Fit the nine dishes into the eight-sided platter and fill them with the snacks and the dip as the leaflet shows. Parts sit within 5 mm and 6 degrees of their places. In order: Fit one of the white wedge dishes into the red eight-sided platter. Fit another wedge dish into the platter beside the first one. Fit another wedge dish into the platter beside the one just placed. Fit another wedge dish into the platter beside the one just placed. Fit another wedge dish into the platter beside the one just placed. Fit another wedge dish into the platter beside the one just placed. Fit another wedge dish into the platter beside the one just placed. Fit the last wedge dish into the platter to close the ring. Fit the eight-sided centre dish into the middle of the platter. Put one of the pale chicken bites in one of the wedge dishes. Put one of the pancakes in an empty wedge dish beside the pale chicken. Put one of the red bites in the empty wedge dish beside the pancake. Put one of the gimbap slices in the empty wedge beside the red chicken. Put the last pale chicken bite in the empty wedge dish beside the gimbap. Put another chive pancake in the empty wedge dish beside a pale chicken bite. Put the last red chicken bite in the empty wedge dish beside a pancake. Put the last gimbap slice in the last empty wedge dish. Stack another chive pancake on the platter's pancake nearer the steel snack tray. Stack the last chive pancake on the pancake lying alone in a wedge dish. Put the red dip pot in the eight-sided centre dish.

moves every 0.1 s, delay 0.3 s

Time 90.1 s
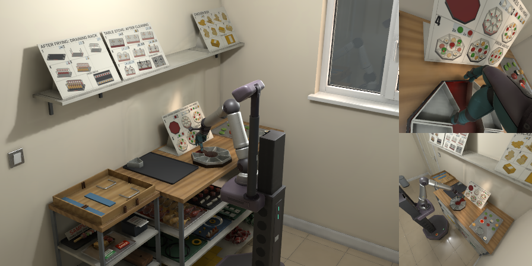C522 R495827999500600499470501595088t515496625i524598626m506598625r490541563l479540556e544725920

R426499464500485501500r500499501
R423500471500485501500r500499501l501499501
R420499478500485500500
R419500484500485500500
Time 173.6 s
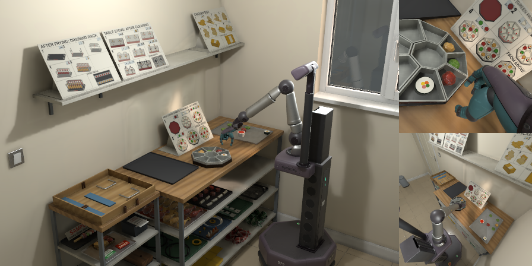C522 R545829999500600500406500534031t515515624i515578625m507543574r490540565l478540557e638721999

R524499585
R524499585
R524499585500499500500
R524499585
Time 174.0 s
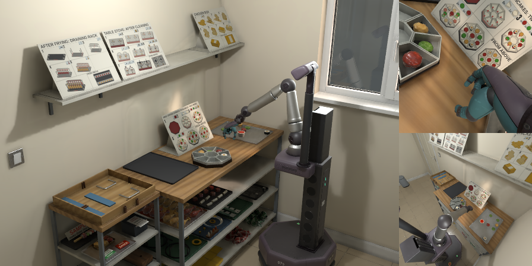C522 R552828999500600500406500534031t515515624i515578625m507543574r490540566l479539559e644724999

R524499585e524531551
R523499585
R523499584
R523500584
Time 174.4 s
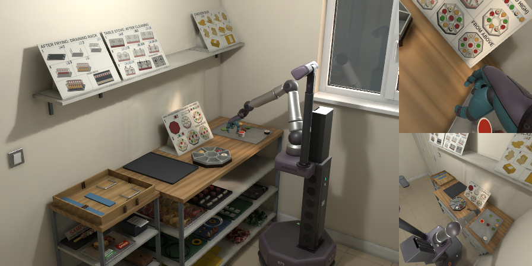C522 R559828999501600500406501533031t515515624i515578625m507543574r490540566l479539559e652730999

R523500583
R523500583
R523499583
R522499579500499500500
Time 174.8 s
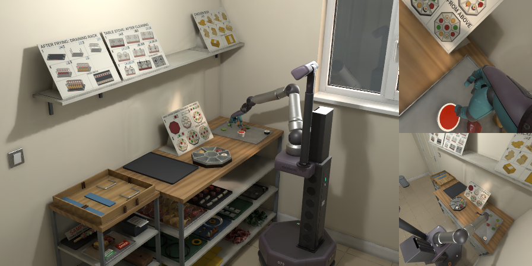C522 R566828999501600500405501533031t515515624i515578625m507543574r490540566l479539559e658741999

R520500573
R518503563
R515507552
R511513537
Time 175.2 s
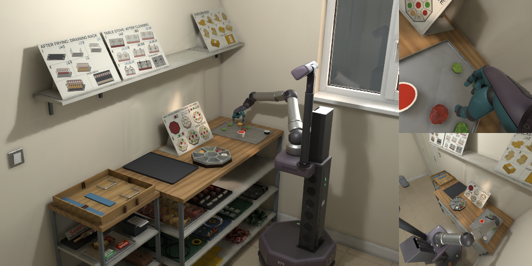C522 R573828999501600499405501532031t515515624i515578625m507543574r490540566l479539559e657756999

R507516523
R503514511
hold
hold
